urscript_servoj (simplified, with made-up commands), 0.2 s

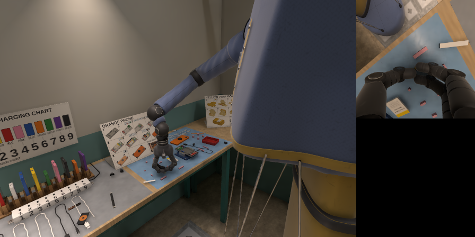R joints 59 46 -95 113 -71 -31 131, 547 -224 22, 1 0 -100, 94 35 1, 0, tips 0 -10 159, 15 9 161, -15 7 159. Torso joints 919. Base. Camera 155 648 676, 30 -89 -33, -95 -30 -5
servoj([1.0345, 0.8089, -1.6662, 1.9637, -1.2363, -0.5356, 2.2944])
rq_move(255)
set_thumb([0.000, -0.010, 0.159])
set_index([0.015, 0.009, 0.161])
set_middle([-0.015, 0.007, 0.159])
set_torso([0.919])
set_base([0.000, 0.000, 0.0000])

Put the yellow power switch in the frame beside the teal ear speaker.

servoj([1.0411, 0.7850, -1.7300, 2.0185, -1.2765, -0.7508, 2.4071])
set_thumb([0.000, -0.008, 0.158])
set_index([0.015, 0.006, 0.159])
set_middle([-0.015, 0.008, 0.160])
set_base([0.000, 0.000, -0.0003])
